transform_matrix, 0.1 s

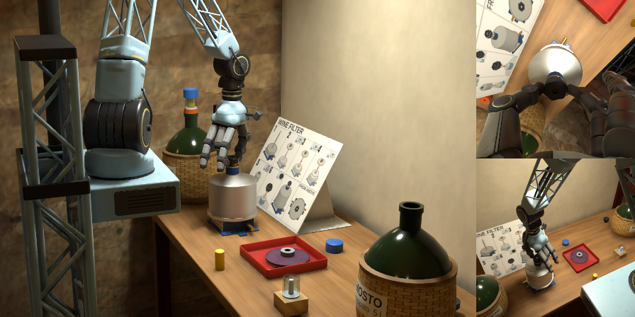R 448 315 221, 0 1 -100, -83 -57 0, 39, tips 0 -33 175, 30 95 176, 0 29 177, -30 98 175. Camera -205 -1573 774, 32 91 -27, 94 -34 0
matrix: 0.565 -0.825 0.000 0.448 -0.825 -0.565 0.007 0.315 -0.005 -0.004 -1.000 0.221; gripper: 0.039; thumb: 0.000 -0.033 0.175; index: 0.030 0.095 0.176; middle: 0.000 0.029 0.177; ring: -0.030 0.098 0.175

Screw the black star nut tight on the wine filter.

matrix: 0.564 -0.826 0.000 0.447 -0.826 -0.564 0.007 0.314 -0.006 -0.004 -1.000 0.221; gripper: 0.024; thumb: 0.000 -0.009 0.167; index: 0.030 0.094 0.176; middle: 0.000 -0.004 0.164
